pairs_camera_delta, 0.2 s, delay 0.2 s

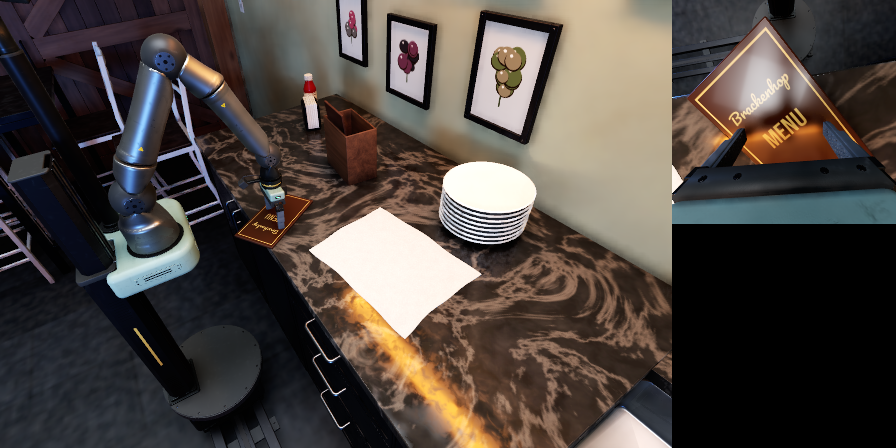R -205 -30 1249, -1 78 62, -45 -56 69, 110. Base. Camera 801, -7 -75 -65

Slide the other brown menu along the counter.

position x=-5 y=+38 z=-38 rotation rx=+0.4 ry=+6.1 rz=+5.9 grip=+1
